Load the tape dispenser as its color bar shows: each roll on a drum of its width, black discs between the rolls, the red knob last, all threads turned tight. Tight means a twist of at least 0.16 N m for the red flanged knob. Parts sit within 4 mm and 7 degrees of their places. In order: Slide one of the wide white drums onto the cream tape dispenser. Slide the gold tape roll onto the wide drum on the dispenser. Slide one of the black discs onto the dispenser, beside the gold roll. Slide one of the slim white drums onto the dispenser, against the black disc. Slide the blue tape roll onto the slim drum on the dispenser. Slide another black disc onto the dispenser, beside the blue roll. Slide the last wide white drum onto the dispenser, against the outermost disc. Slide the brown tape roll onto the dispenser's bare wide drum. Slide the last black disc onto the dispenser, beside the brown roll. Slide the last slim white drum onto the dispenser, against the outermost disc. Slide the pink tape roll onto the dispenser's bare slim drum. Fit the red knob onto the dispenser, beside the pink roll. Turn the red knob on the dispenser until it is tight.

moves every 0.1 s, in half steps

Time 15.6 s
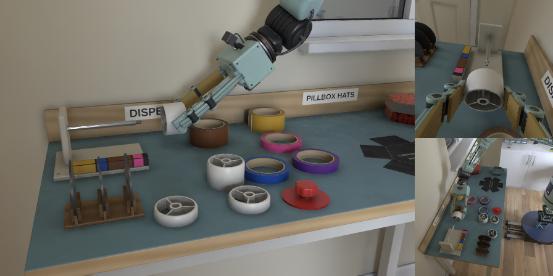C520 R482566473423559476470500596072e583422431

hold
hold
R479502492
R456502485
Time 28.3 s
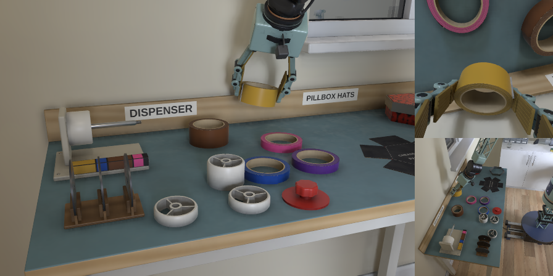C520 R533557511487583554402480507101e581389411

R441472457468524546500
R438486455464522545500
R436494450463522542500
R430492458461522541500
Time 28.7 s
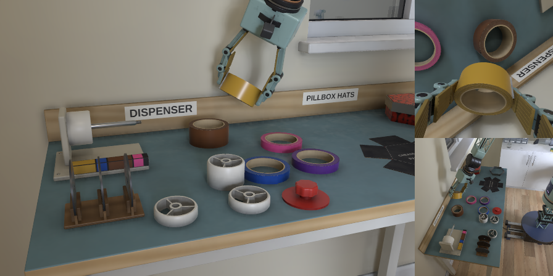C520 R520553502468586539417455533101e584385410

R436502445456522538500
R433496455454524537500
R434500453454522537500
R435500451453520535500
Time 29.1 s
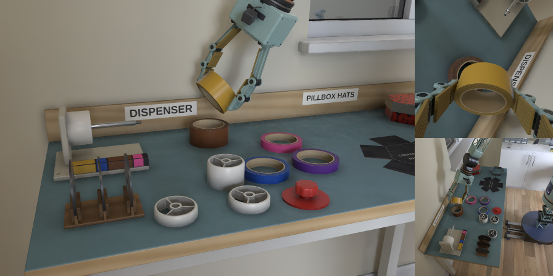C520 R506553491451585519439451562101e585388413

R435502451452520532500
R434506453449518530500
R434512453447516529500
R434518453445516528500
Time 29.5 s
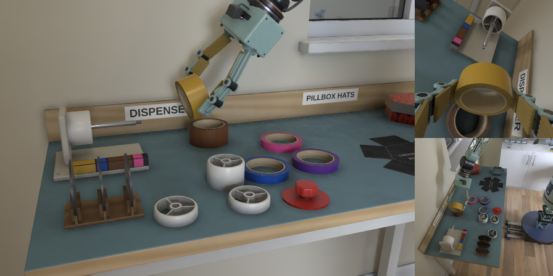C520 R491555480436577497459469585101e584398419

R435524456447516525500
R438534462452512520500
R445542467460506518500
R460542477475504514500
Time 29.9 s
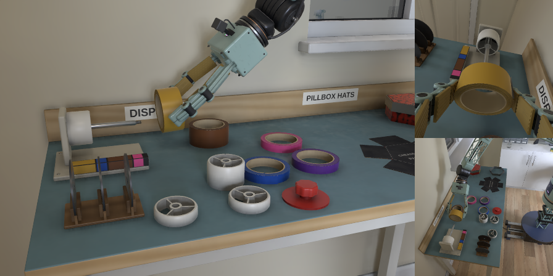C520 R478561472426564478469496595101e579416426

R477534488489502508500
R490516493
hold
hold
